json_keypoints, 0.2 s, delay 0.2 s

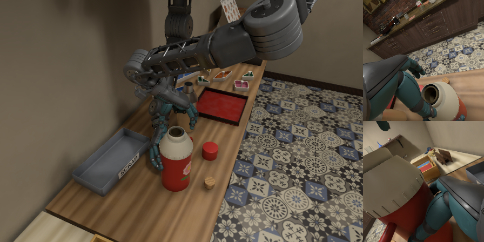R 385 82 109, -2 88 -47, 100 3 1, 96, tips 15 -14 122, 21 103 125, 4 101 126, -12 97 122. L 383 105 287, 1 0 -100, 77 -64 0, 81, tips 15 1 124, 24 -95 125, 7 -95 125, -10 -40 66. Base. Camera 815 550 802, -55 -55 -63, -72 70 3
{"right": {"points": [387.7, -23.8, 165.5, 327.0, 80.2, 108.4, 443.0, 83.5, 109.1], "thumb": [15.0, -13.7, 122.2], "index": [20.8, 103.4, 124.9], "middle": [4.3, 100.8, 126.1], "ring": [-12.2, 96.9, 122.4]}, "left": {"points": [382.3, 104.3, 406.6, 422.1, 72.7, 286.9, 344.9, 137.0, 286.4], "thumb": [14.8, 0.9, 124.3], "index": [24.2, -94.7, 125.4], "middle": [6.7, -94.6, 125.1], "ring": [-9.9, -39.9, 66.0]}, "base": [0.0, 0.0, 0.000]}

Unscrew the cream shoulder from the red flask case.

{"right": {"points": [387.6, -23.5, 165.3, 332.0, 80.6, 108.0, 437.8, 83.7, 108.7], "thumb": [12.1, 32.3, 123.2], "index": [20.6, 74.5, 128.9], "middle": [3.9, 77.9, 125.1], "ring": [-12.3, 88.6, 122.7]}, "left": {"points": [379.7, 100.3, 392.1, 416.4, 71.7, 272.4, 346.0, 129.9, 271.8], "thumb": [14.8, -4.1, 124.3], "index": [24.2, -89.7, 125.4], "middle": [6.7, -89.6, 125.1], "ring": [-9.9, -39.8, 65.4]}, "base": [0.0, 0.0, -0.001]}
